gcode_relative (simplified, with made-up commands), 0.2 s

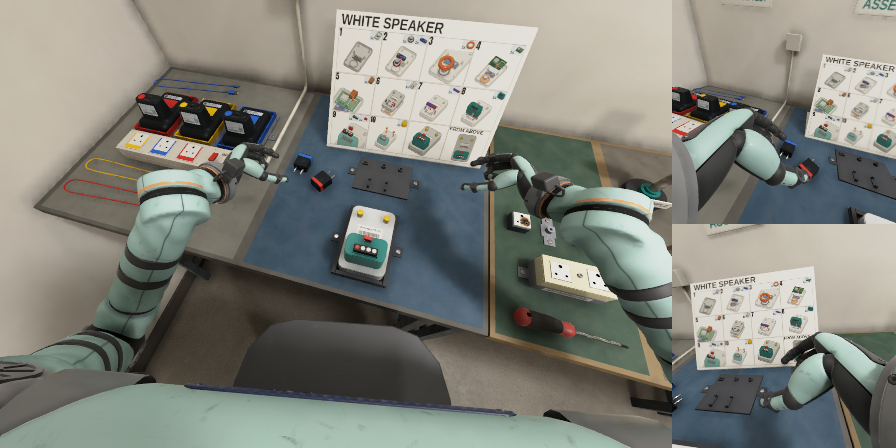R 461 -230 152, 33 72 -62, 91 -42 0, 33, tips 13 8 105, 13 70 105, 5 37 62. L 451 143 160, 34 -71 -62, -90 -44 0, 33, tips 13 -8 105, 12 -70 106, 6 -37 62. Base. Head 4 54. Camera 133 5 539, 47 4 -88, 7 -100 -1

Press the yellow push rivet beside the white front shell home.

M2
